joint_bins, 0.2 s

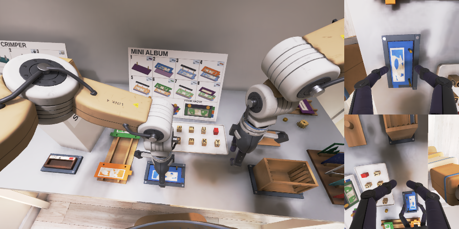R joints 118 23 -125 129 -56 6 28, 295 -202 159, 0 0 -100, -95 31 0, 21, tips 0 -19 146, 0 18 147. L joints 87 -12 -118 87 -61 -2 1, 299 11 29, 0 -2 -100, 99 -13 0, 59, tips 0 38 146, 0 -38 147. Torso joints 604. Base. Camera 93 -6 608, 63 -3 -77, -5 -100 0

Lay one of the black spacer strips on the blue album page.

128 128 128 128 128 128 128 42 128 128 128 128 128 128 128 128 128 128 128 128 128 124 128 129 128 128 128 128 128 128 128 128
